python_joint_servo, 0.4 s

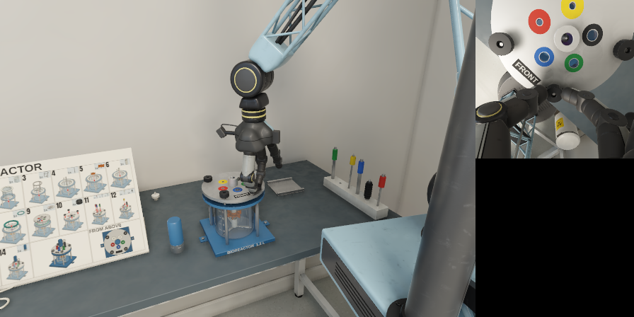R joints -17 11 28 129 -12 42 88, 409 310 185, 4 -3 -100, 83 -56 5, 18, tips 0 -22 175, 30 116 164, 0 19 177, -30 115 165. Torso joints 452. Base. Camera -278 473 535, 92 -15 -37, -18 -98 -4
arm.servo_j([-0.296, 0.184, 0.496, 2.250, -0.204, 0.728, 1.533])
arm.gripper.move(0.018)
arm.move_thumb(0.000, -0.022, 0.175)
arm.move_index(0.030, 0.116, 0.164)
arm.move_middle(0.000, 0.019, 0.177)
arm.move_ring(-0.030, 0.115, 0.165)
torso.move(0.452)
base.move(0.000, 0.000, 0.000)

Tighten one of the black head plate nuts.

arm.servo_j([-0.392, 0.189, 0.389, 2.232, -0.169, 0.762, 2.152])
arm.gripper.move(0.001)
arm.move_thumb(0.000, 0.012, 0.157)
arm.move_index(0.030, 0.103, 0.173)
arm.move_middle(0.000, -0.031, 0.145)
arm.move_ring(-0.030, 0.103, 0.173)
